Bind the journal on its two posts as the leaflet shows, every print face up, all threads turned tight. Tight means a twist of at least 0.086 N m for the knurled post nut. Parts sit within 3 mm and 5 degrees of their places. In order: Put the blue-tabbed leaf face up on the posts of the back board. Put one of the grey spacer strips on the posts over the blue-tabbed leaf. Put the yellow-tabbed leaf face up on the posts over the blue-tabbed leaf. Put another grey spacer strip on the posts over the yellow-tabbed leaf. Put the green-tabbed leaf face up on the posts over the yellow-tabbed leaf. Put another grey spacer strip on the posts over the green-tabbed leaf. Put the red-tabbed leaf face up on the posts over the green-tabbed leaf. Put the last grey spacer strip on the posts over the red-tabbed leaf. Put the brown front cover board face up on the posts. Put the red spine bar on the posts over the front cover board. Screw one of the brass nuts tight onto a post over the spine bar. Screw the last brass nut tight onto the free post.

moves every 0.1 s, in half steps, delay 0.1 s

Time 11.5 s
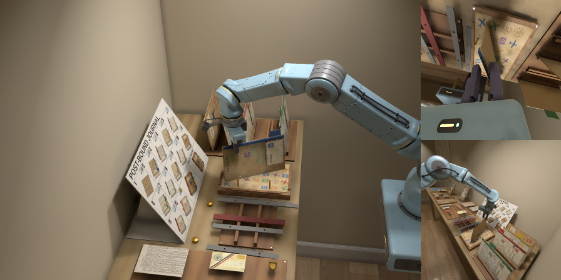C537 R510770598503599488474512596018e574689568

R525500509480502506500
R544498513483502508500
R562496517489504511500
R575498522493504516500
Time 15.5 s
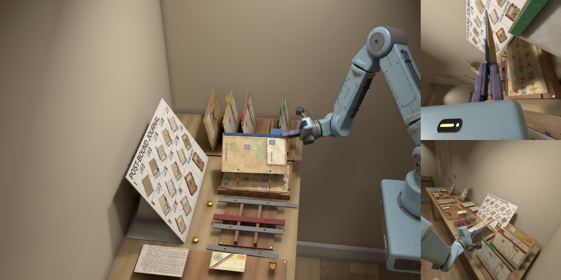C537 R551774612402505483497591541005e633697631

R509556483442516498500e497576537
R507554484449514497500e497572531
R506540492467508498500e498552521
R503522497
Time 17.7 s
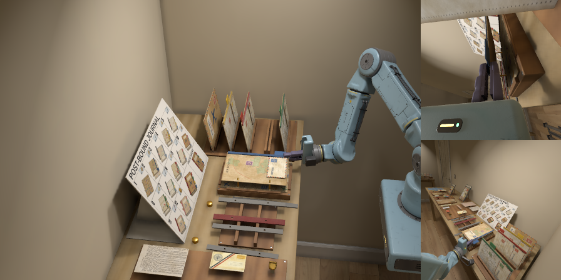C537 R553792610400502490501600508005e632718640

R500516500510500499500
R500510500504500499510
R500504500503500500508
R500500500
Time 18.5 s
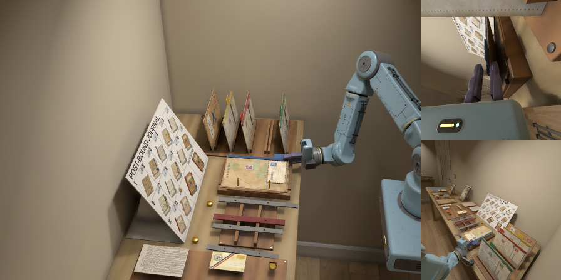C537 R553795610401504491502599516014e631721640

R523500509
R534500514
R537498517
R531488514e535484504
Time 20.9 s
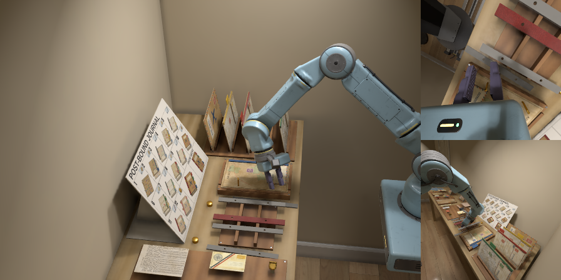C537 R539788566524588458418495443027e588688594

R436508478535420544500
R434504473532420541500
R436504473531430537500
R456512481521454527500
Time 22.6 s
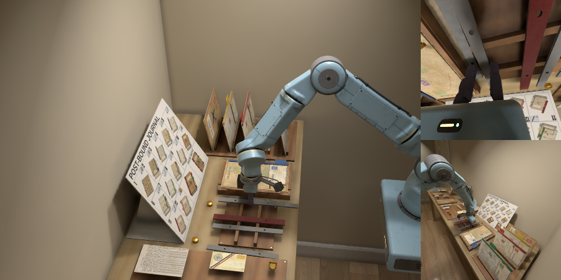C537 R522799563500600500483500401027e577690576

R500510500
hold
hold
R500500500500500500473
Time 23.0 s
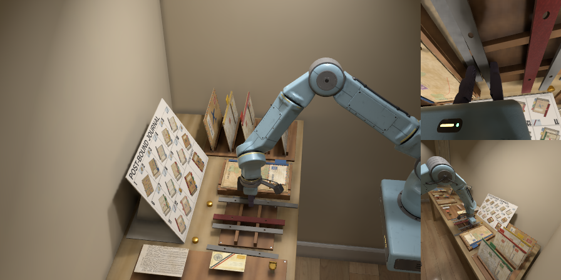C537 R522801563500600500483500401027e576690576

hold
hold
hold
hold
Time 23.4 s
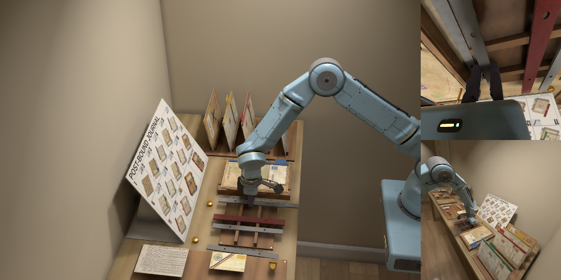C537 R522801563500600500483500401017e576690576

hold
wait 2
R500484500
R501466501
R501448510
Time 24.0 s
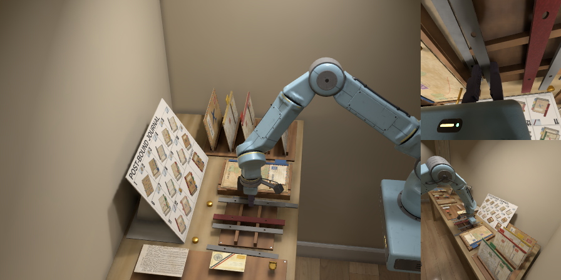C537 R522799563500600500483500401017e577690576

R503440523
R507456544
R510482558e524492538
R508498554500502500500
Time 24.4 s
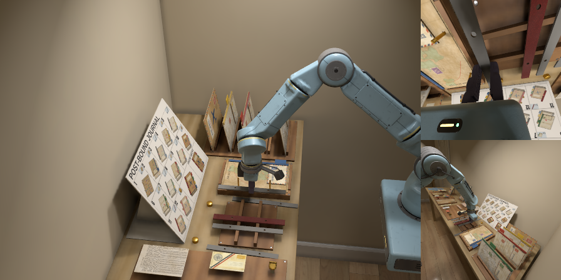C537 R523788568500600500483500401017e583683578

R505502537
R504502516
R501502504
hold
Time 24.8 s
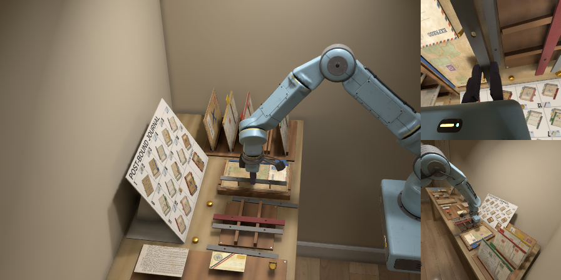C537 R524788576500600500482500402017e585683583

R500500500
R500500503
R500502508
R501504516
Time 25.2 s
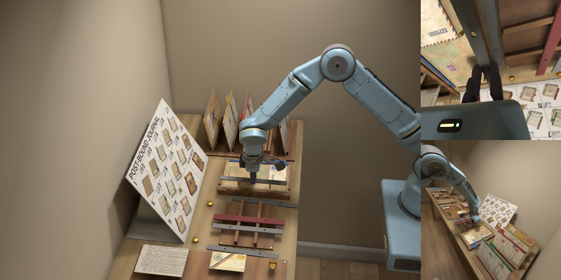C537 R524788576500600500482500402017e585683583

R504506521500498500500
R506510525
R503514517500498500500
R500516506
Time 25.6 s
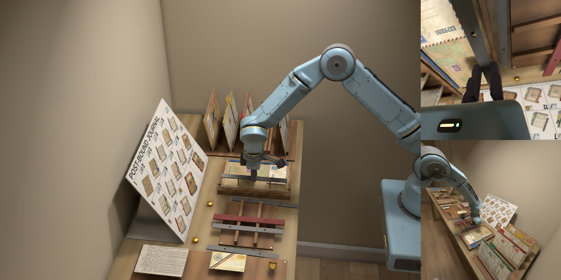C537 R525791581500600500484500401017e585685587

R500514500
R500512500
R500508500
R500506500
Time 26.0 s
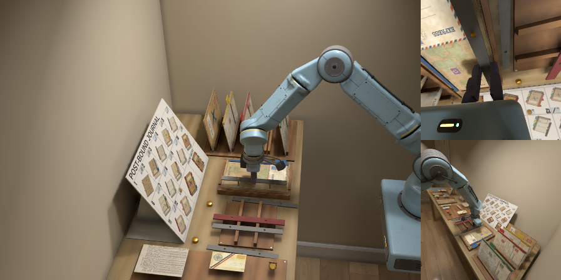C537 R525793581500600500484500401017e585686587

hold
hold
hold
R500508500
R500516500
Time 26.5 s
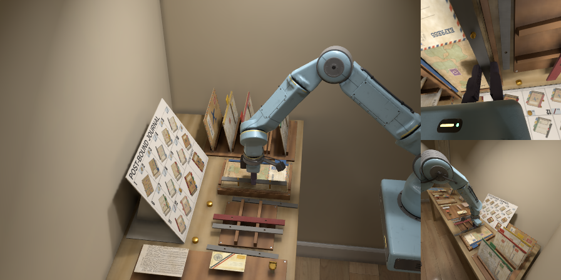C537 R525794581500600500484500401017e584687587

R500522500
R500524500
R500520500
R500514500500500500510
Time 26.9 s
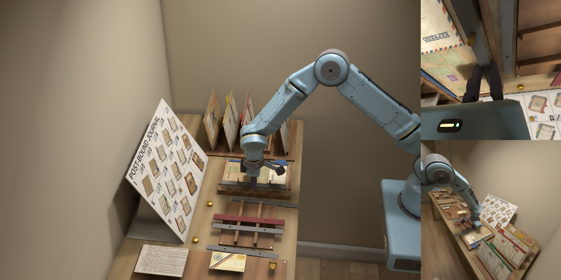C537 R525799581500600500484500401017e582689587

R500506500500500500509
hold
hold
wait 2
R501488499
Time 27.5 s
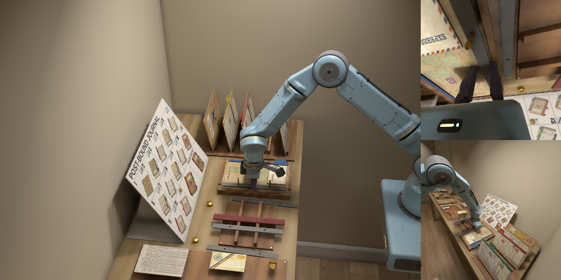C537 R525800581500600500484500401026e582690587

R499470501500502500500
R491448520500514503500
R483436542501530504500
R474432568503546506500
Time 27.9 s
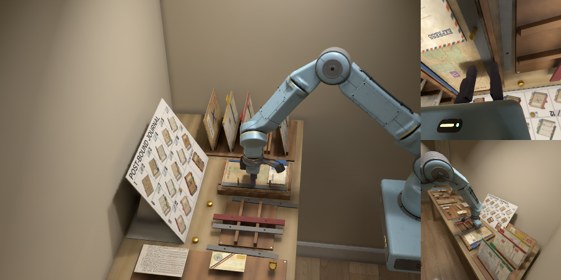C537 R524792584499600500476500403026e586685587

R468432585503558508500e521486513
R467436592503562508500e515494516
R466436593503562508500
R464436592503560508500
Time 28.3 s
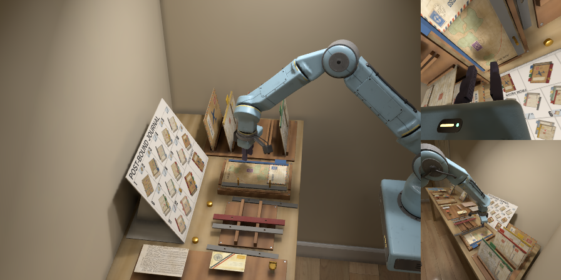C537 R517777603493600504438499422026e589683589

R464436595503562508500
R466446596503562508500
R466458596503564508500
R466474596503564508500
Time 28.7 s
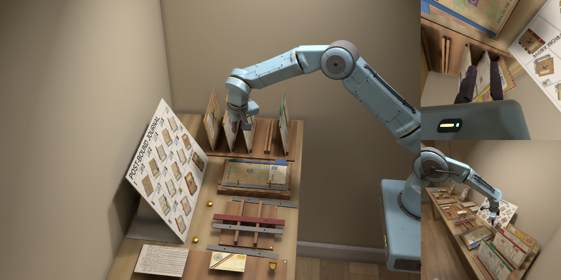C537 R511765621490599509411496454026e587686590

R464488595503564508500
R467498586503558508500
R474500573503548508500
R483500551503532506500
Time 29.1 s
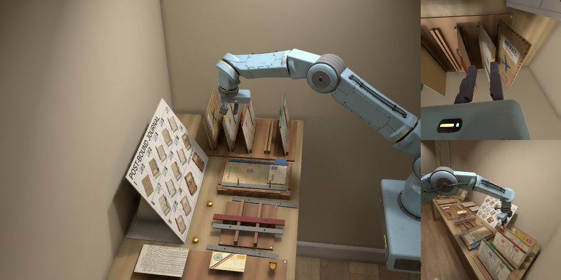C537 R503761641490598516400490500026e579700594

R489502531501520501500
R494502514501510501500
hold
hold
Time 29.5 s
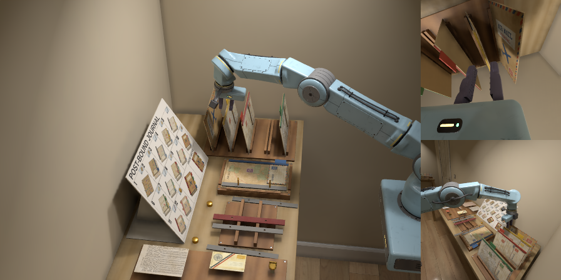C537 R501762649491598519402487518026e575711597

hold
R499514499
R500528497500498500500
R500546497
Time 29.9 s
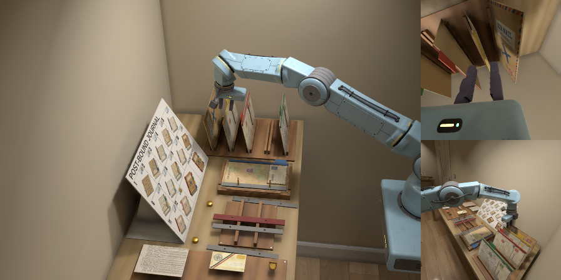C537 R501762649491598519402487518026e575711597

R503554497501498499491
R506546497500498497500
R510530496500500494500
R523516497499500490500
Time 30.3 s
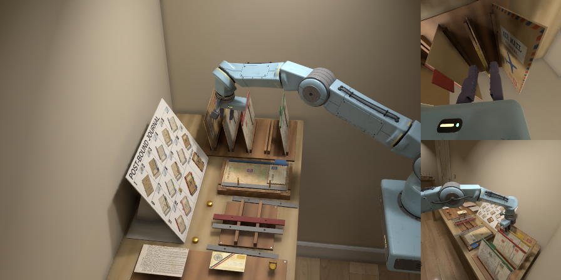C537 R501773648491598519402488516018e575712597

R533506493497500486500
R533500496497500486500
R524498496499500487500
R513500499
